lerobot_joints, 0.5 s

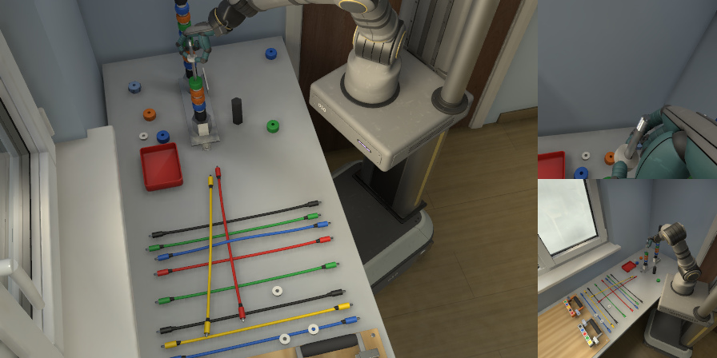R joints -27 29 -83 127 94 31 -46, 396 -291 275, 41 17 -90, 38 -93 0, 10, tips 15 24 90, 15 54 91, 6 38 53. Torso joints 568. Base. Camera 915 683 1344, -35 -45 -82, -79 61 0
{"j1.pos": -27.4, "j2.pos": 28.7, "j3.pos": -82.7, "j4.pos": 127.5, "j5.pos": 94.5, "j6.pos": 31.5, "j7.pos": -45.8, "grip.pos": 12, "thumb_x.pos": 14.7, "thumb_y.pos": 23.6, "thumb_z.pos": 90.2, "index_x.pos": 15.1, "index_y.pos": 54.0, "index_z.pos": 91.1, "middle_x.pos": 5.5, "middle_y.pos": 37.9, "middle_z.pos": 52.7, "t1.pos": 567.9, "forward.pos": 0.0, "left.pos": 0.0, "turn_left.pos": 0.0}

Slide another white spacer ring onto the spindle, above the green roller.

{"j1.pos": -14.8, "j2.pos": 40.1, "j3.pos": -67.8, "j4.pos": 129.3, "j5.pos": 119.9, "j6.pos": 36.9, "j7.pos": -64.4, "grip.pos": 12, "thumb_x.pos": 14.7, "thumb_y.pos": 22.6, "thumb_z.pos": 90.2, "index_x.pos": 15.2, "index_y.pos": 55.1, "index_z.pos": 91.1, "middle_x.pos": 5.5, "middle_y.pos": 37.4, "middle_z.pos": 53.3, "t1.pos": 567.7, "forward.pos": 0.0, "left.pos": 0.1, "turn_left.pos": 0.0}
